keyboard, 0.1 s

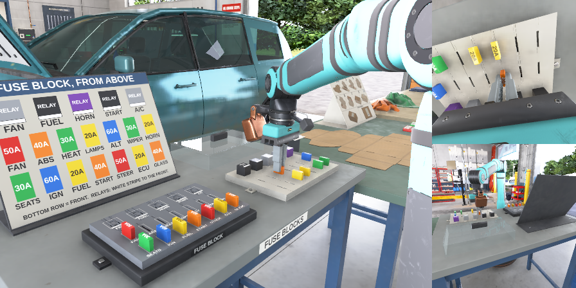R 175 316 866, 0 100 0, -68 0 -73, 8. Camera 354, 0 28 96, 100 -1 0

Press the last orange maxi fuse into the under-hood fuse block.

> r3 x8
